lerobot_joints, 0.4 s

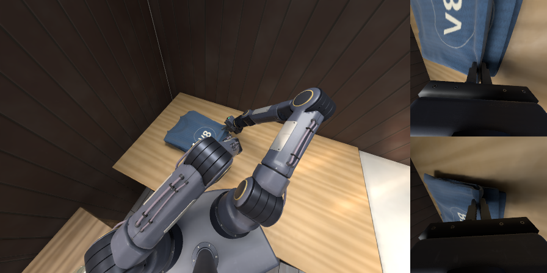R joints 47 47 20 96 10 19 0, 527 -338 68, 44 38 -82, -62 -53 -58, 9. L joints -71 83 -18 75 -29 52 34, 391 -181 68, 42 33 -84, -64 -55 -54, 8. Torso joints 587. Base. Head -20 55. Camera 41 -28 790, 54 -19 -82, -34 -94 0
{"right_j1.pos": 47.0, "right_j2.pos": 47.3, "right_j3.pos": 20.4, "right_j4.pos": 95.9, "right_j5.pos": 10.4, "right_j6.pos": 19.4, "right_j7.pos": -0.3, "right_grip.pos": 8, "left_j1.pos": -71.0, "left_j2.pos": 82.8, "left_j3.pos": -17.8, "left_j4.pos": 74.6, "left_j5.pos": -28.5, "left_j6.pos": 52.3, "left_j7.pos": 33.5, "left_grip.pos": 8, "t1.pos": 587.1, "forward.pos": 0.0, "left.pos": 0.0, "turn_left.pos": 0.0, "pan.pos": -19.9, "tilt.pos": 54.9}

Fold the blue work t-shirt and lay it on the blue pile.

{"right_j1.pos": 48.7, "right_j2.pos": 47.5, "right_j3.pos": 20.9, "right_j4.pos": 96.2, "right_j5.pos": 10.2, "right_j6.pos": 19.6, "right_j7.pos": -1.5, "right_grip.pos": 8, "left_j1.pos": -71.3, "left_j2.pos": 83.8, "left_j3.pos": -17.1, "left_j4.pos": 73.1, "left_j5.pos": -27.7, "left_j6.pos": 53.7, "left_j7.pos": 33.9, "left_grip.pos": 7, "t1.pos": 587.0, "forward.pos": 0.1, "left.pos": 0.0, "turn_left.pos": 0.0, "pan.pos": -19.8, "tilt.pos": 54.9}
